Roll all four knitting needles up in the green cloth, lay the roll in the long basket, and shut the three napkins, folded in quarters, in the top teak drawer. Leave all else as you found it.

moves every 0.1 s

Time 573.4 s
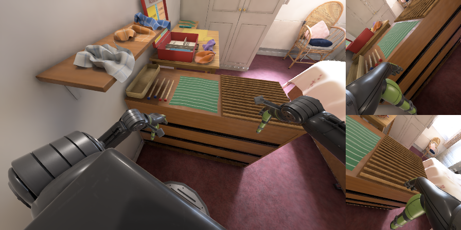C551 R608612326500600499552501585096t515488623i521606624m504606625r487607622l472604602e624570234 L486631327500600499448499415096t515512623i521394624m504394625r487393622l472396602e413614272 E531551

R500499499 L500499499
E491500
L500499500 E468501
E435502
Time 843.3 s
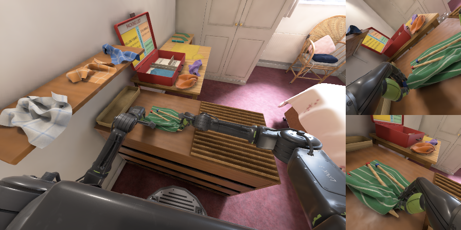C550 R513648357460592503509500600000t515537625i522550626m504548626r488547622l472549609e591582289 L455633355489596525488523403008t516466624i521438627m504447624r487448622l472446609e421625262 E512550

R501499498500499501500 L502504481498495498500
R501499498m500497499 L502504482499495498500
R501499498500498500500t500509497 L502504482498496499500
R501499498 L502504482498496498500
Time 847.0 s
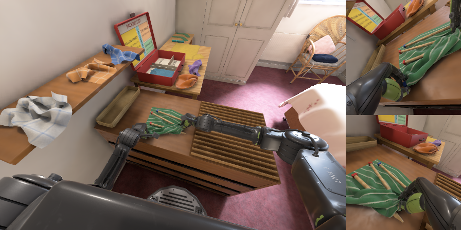C550 R514649355459591501502500600000t515538625i521551626m504547626r488547622l472549609e594581288 L459650338499600507505507400009t518466624i521438627m504446624r487448622l472446609e425627247 E512550

Lt498496499i500505498m500495501r500494500l500494500
Lt497503500i500499498m500490501r500489500l500488500
Lt497505500i500499498m500490501r500489500l500490500
Rt501511496 Li500499499m500493501l500493500
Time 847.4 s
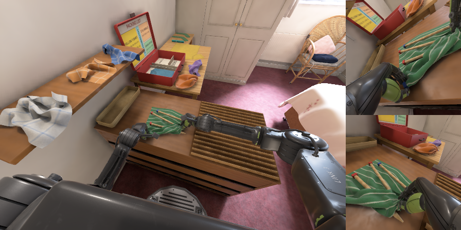C550 R514649355459591501502500600000t515538625i521551626m504547626r488547622l472549609e594581288 L459651338499600507504507400017t516469624i521436625m504437625r487438622l472436609e425627247 E512550

Lt499504500i500497500m500496500r500495500l500495500
Lt500505500i500494500m500495500r500494500l500494500
Rt501511497
hold
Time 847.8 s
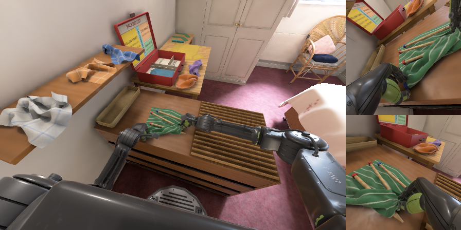C550 R514649355459591501502500600000t515538625i521551626m504547626r488547622l472549609e594581288 L459651338499600507504507400029t515475624i521431625m504431625r487431622l472429609e425627247 E512550

Lt500504500i500497500m500497500r500496500l500496500
Lt500506500i500495500m500495500r500495500l500494500
hold
hold
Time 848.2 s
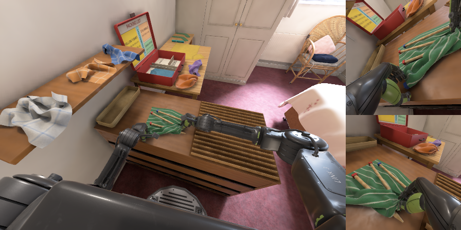C550 R514649355459591501502500600000t515538625i521551626m504548626r488547622l472549609e594581288 L459651338499600507504507400039t515480624i521426625m504426625r487426622l472423609e425627247 E512550

hold
L501496500500501500500
L501492500500502500500
L502487501500503500500
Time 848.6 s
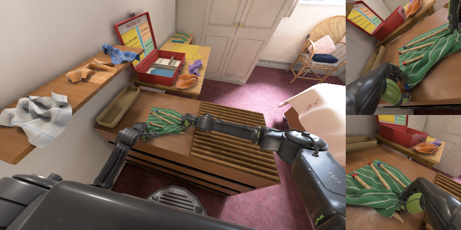C550 R514649355459591501502500600000t515538625i521551626m504548626r488547622l472549609e594581288 L459649338499600507502507400040t515481624i521426625m504426625r487426622l472423609e424627248 E512550

L502483502500505500500
L502484503500506500500
L503487503500506500500t500499500i500501500m500501500l501501500
L505491505500505500500t500495500
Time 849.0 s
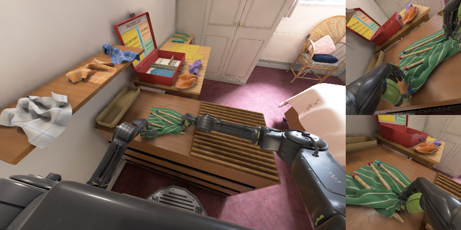C550 R514649355459591501502500600000t515538625i521551626m504548626r488547622l472549609e594581288 L460643340500600507495507400040t515481624i521426625m504426625r487426622l472423609e422626252 E512550

L507494507500505499500t500498500m500501500r500501500l500502500
L510496511500506499500t500497500m500501500
L513497513500507499500t500501500i500502500m500501500r500502500
L515498515499507499500t500497500i500501500l500501500
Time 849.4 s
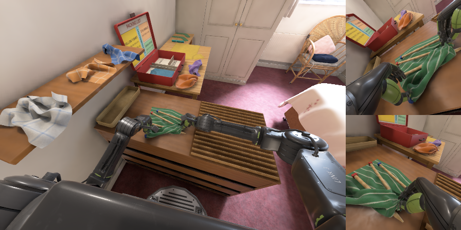C550 R514649355459591501502500600000t515538625i521551626m504548626r488547622l472549609e594581288 L465642345502600506485506401035t515478624i521428625m504428625r487427622l472425609e423626259 E512550

L516498516499506499500t500500501m500501500r500502500l500502500
L516498515500506499500t500498500
L515498514500506499500t500501500i500501501m500502500
L512497512500505499500t500496499m500501500
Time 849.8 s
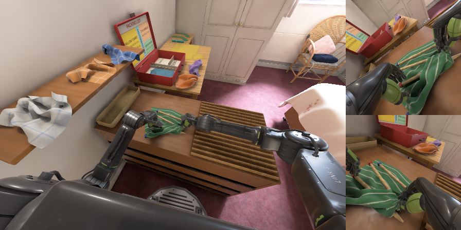C550 R514649354459591501502500600000t515538625i521551626m504548626r488547622l472549609e594581288 L471642351503600505477505403033t515476624i521428625m504429625r487429622l472427609e426625267 E512550

L510497509500504499500t500501500i500502500m500501500
L506498504500502499500t500501500
L503499501
hold
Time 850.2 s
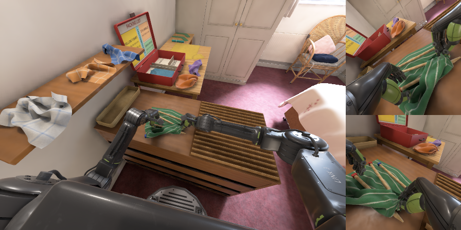C550 R514649354459591501502500600000t515538625i521551626m504548626r488547622l472549609e594581288 L474641354505600504473505404032t515477624i521430625m504430625r487429622l472427609e427624270 E512550

hold
hold
hold
hold
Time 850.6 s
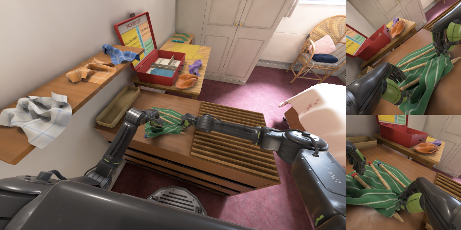C550 R514649354459591501502500600000t515538625i521551626m504548626r488547622l472549609e594581288 L474641354505600504473505404032t515477624i521430625m504430625r487429622l472427609e427625270 E512550

hold
L498500501t500499500r500501500l500501500
L495502504500501501500
L493504506500502502500t500495500i500502500m500501500r500501500
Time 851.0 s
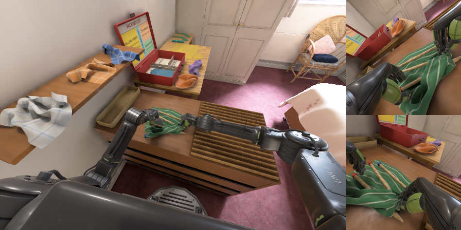C550 R514649354459591501502500600000t515538625i521551626m504548626r488547622l472549609e594581288 L472642355504600504472505404031t515476624i521430625m504430625r487430622l472427609e426624271 E512550

L492504507t500501500i500499500m500500501r500501500l500501500
L493504508499501502500t500496500i500502500m500502500
L494505507t500499500i501500500m500501500r500501500l501501500
L495506505500501501500t500495499i500503500m500501499
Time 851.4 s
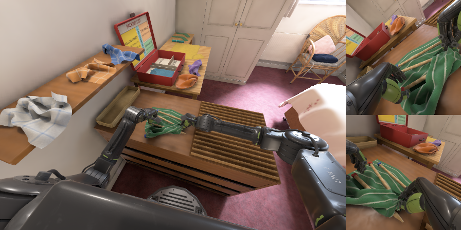C550 R514649354459591501502500600000t515538625i521551626m504548626r488547622l472549609e594581288 L469645359502600503471503404027t515473624i521431625m504431625r487431621l472428609e425623273 E512550

L495506503t500502500i500501500m500501500l500501500
L497506502
L499508501
L500509500
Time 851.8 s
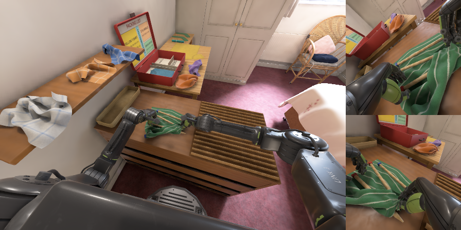C550 R514649354459591501502500600000t515538625i521551626m504548626r488547622l472549609e594581288 L468649360501600503470503405027t515474624i521432625m504432625r487431621l472429609e424623273 E512550

L500509499
L500508499
L500505500
L500502500
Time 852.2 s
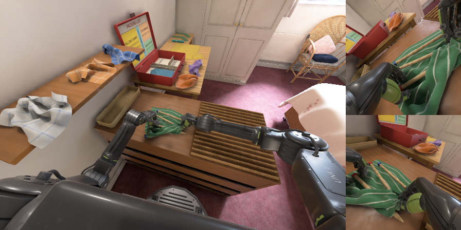C550 R514649354459591501502500600000t515538625i521551626m504548626r488547622l472549609e594581288 L468652360501600503470503405027t515475624i521432625m504432625r487431621l472429609e424623272 E512550

L500500499
hold
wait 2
Lt500496500i500505500m500505500r500505500l500505500
hold
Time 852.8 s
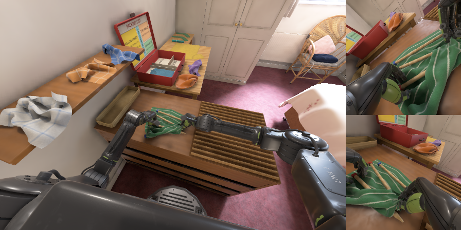C550 R514649354459591501502500600000t515538625i521551626m504548626r488547622l472549609e594581288 L468652360501600503470503405027t515474624i521432625m504432625r487431621l472429609e424623271 E512550

Lt500496500i500505500m500506500r500505500l500505500
Lt500496500i500505500m500506500r500505500l501506500
Lt500496500i500505500m500506500r500505500l501506500
Lt500496500i500505500m500506500r500505500l500506500
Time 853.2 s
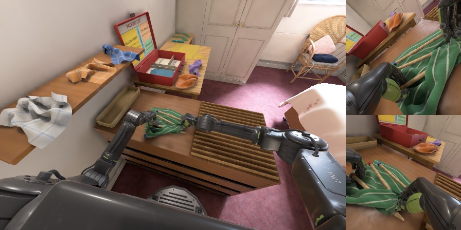C550 R514649354459591501502500600000t515538625i521551626m504548626r488547622l472549609e594581288 L468652360501600503470503405015t515470624i521439625m504440626r487438622l472437609e424623271 E512550

Rt501510497 Lt500502500i500505500m500499500r500505500l500506500
Rt501507498i500494498 Li500505500r500505500l500506500
Li500506500r500505500l500506500
Li500506500r500505500l500506500
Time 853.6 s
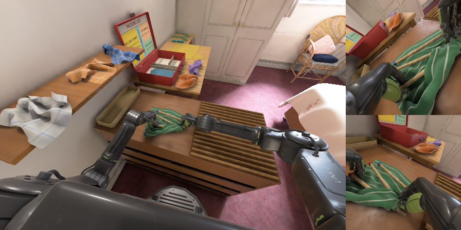C550 R514649354459591501502500600000t515538625i522551626m504547626r488547622l472549609e594581288 L468652360501600503470503405012t515470624i521446626m504440626r487445622l472446610e424623271 E512550

Rt500507498 Li500506499r500505500l500505500
Rm500498499 Lt500495499i500502499m500502499l501501500
Lt501488497i499505498m500504498r500502500
Lt501482495i499507497m500506498r500502500
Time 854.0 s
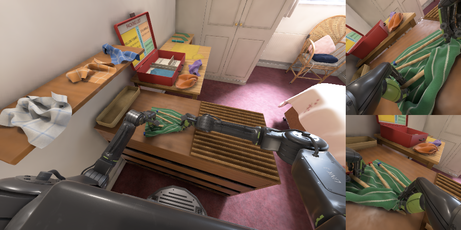C550 R514649354459591501502500600000t515538625i522551626m503547626r488547622l472549609e594581288 L468652360501600503470503405006t515468624i521453625m504442625r487450622l473449610e424623271 E512550

Lt501482495i499507497
Lm500503499l500501500
hold
hold
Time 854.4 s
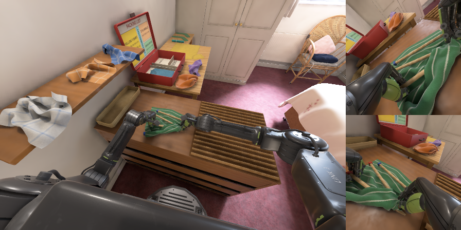C550 R514649354459591501502500600000t515538625i522551626m503547626r488547622l472549609e594581288 L468652360501600503471503405001t515466624i520453624m504447623r487451622l473450610e424623271 E512550

hold
hold
hold
hold
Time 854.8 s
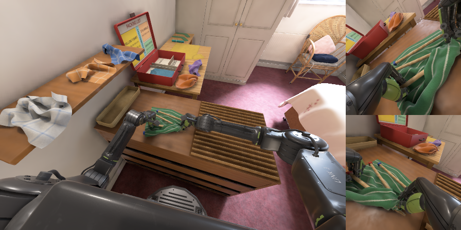C550 R514649354459591501502500600000t515538625i522551626m503547626r488547622l472549609e594581288 L468652360501600503471503405001t515466624i520453624m504447623r487451622l473450610e424624271 E512550

hold
hold
hold
hold
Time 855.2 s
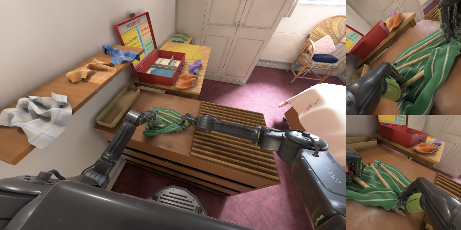C550 R514649354459591501502500600000t515538625i522551626m503547626r488547622l472549609e594581288 L468652360501600503471503405001t515466624i520453624m504447623r487451622l473450610e424624271 E512550

hold
Rt500508498
hold
Ri499494498
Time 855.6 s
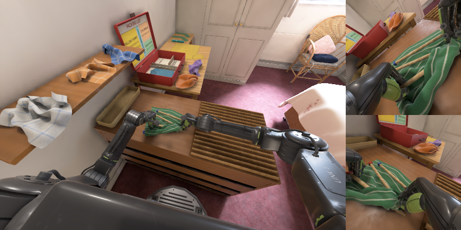C550 R514649354459591501502500600000t515538625i522551626m503547626r488547622l472549609e594581288 L468652360501600503471503405001t515466624i520453624m504447623r487451622l473450610e424624271 E512550

hold
hold
Rt500509497i498493497
Rm501497498
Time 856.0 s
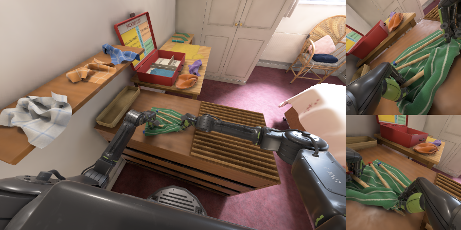C550 R514649354459591501502500600000t515537625i522550626m503547626r488547622l472549609e594581288 L468652360501600503471503405001t515466624i520453624m504447623r487451622l473450610e424624271 E512550

hold
Rt501509497 Lt502483494i500508497m500501500r500502500l500501500
Rt501510497
hold
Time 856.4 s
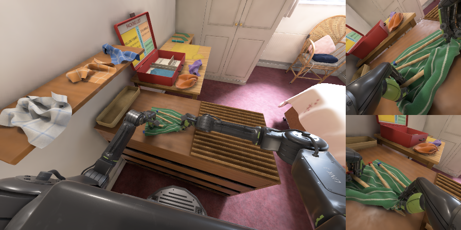C550 R514649354459591501502500600000t515538625i521551626m504547626r488547622l472549609e594581288 L468652360501600503471503405000t516465623i521453625m504448623r487452623l473451610e424624271 E512550

Lm500501500r501503498
hold
hold
hold
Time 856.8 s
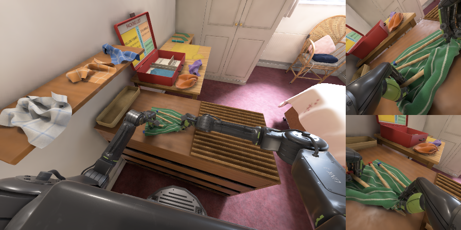C550 R514649354459591501502500600000t515538625i521551626m504548626r488547622l472549609e594581288 L468652360502600503471503405000t516465623i522453625m504448623r487453622l473451610e424624271 E512550

hold
hold
hold
hold
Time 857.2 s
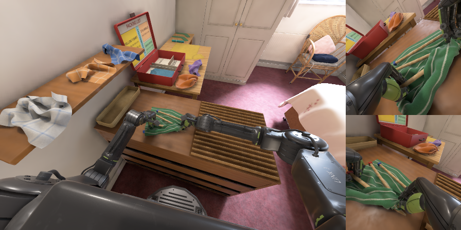C550 R514649354459591501502500600000t515538625i521551626m504548626r488547622l472549609e594581288 L468652360502600503470503405000t516465623i522453625m504449623r487453622l473451610e424624271 E512550

hold
L499497500
L497495500
L495494500
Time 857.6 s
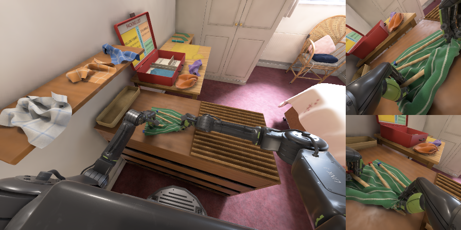C550 R514649354459591501502500600000t515538625i521551626m504548626r488547622l472549609e594581288 L467651360502600503470503405000t516464623i522453625m504449623r487453622l473451610e424623272 E512550

Rt501508498i500493498m500498499 L495495500
L494496500
L493497501
Rt500508498i499494498 L492498501501501501500
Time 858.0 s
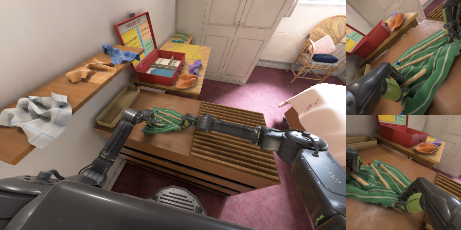C550 R514649354459591501502500600000t515537625i522550626m504547626r488547622l472549609e594581288 L465650361501600503471503405000t516464623i522452625m504449623r487453621l473451610e422623272 E512550

L491498501
L490498501501500500500
L489498502502500500500
L489498502502500501500
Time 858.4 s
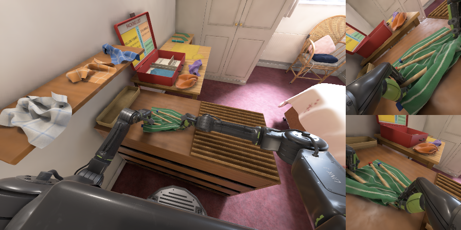C550 R514649354459591501502500600000t515537625i522550626m504547626r488547622l472549609e594581288 L461650362501600505470505405000t516464623i522452625m504449623r487453621l473451610e420622271 E512550

L489498502502500501500
L489498502502500500500t501489497
L490498502502500500500t501491498i498507497
L490498502t501493498i498506497
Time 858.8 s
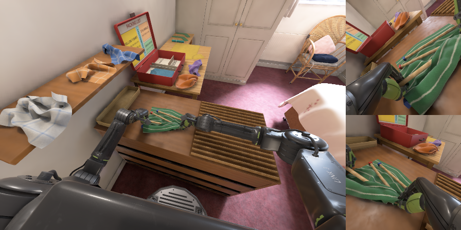C550 R514649354459591501502500600000t515537625i522550626m504547626r488547622l472549609e594581288 L456649363500600508470508405000t515461623i521452625m504449623r488455621l473451610e417621270 E512550

L490499501502500500500t501490497i499508497m500501501
Rt500510497i499494498m500498499 L491499501t501487496i499509496m500501500
Rt500511497i499493498m500497499 L492498501502500500500t501486495i499510496m500502500
Rt500512496i499493497 L493498501
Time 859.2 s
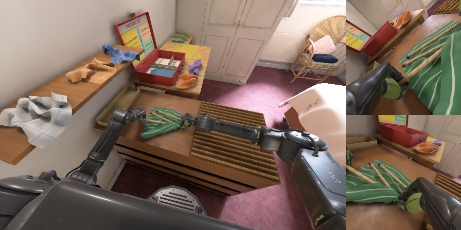C550 R514649354459591501503500600000t515537625i522550626m503547626r488547622l472549609e594581288 L452649364500599510470510405000t515459623i521451625m504450623r488455621l473451610e415620269 E512550

L496498500t501490496i499510496
Rt500513496i498492497 L497498500t501489496i498511496
Li498507497r500498500l500498500
Rm501497498 Lt501495499m500499501r500499500l500500499
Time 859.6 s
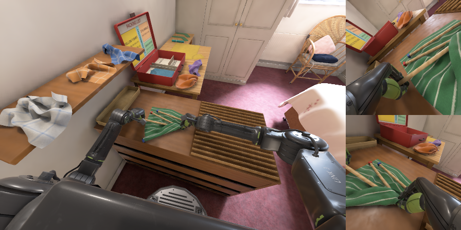C550 R514649354459591501503500600000t515538625i521551626m503547626r488547622l472549609e594581288 L451649364500599511470510405000t515459623i522452625m504450624r488454621l473451610e414620269 E512550

Rt501512496 Lt501497500i498502499r500496501l500497500
Lt501496499
Ll500497500
hold
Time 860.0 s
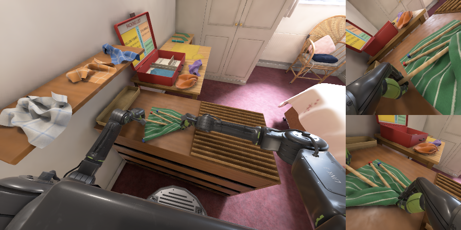C550 R514649354459591501503500600000t515538625i521551626m504547626r488547622l472549609e594581288 L451649364500599511470510405000t514459623i521449626m504449625r488451621l473448609e414620269 E512550

Li500505498
L499499500501500501500
L496499501502500501500t501495498
L493499501503500501500
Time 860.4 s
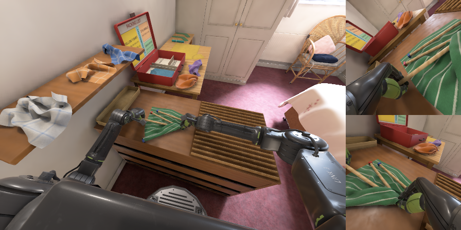C550 R514649354459591501503500600000t515538625i521551626m504547626r488547622l472549609e594581288 L450649365499599512470511405000t515459623i521450625m504449625r488450622l473447609e413620268 E512550

L491498501503500501500
L491499502504499502500
L490499502504499502500
L489499502504500501500t501496499
